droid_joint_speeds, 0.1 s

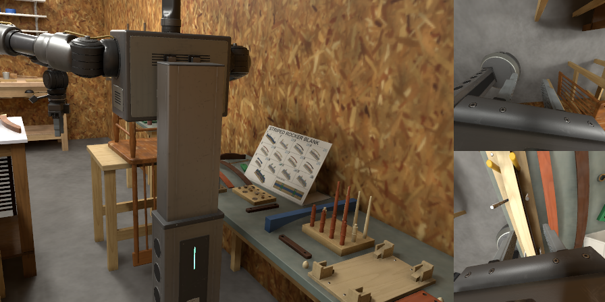R joints 83 35 -111 77 -65 0 -47, 565 -338 167, -1 0 -100, 0 -100 0, 55. L joints 102 45 -115 118 -72 0 52, 452 311 290, 0 0 -100, 95 -32 0, 48. Torso joints 897. Base. Camera -1185 491 667, 83 -49 -27, -49 -87 5

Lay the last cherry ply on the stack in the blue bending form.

[0.02, -0.47, -0.21, -1.39, -0.01, 0.65, -0.78, 0.50, 0.00, 0.00, 0.00, -0.01, 0.00, 0.00, -0.01, 0.56, 0.000, 0.000, 0.000, 0.00]
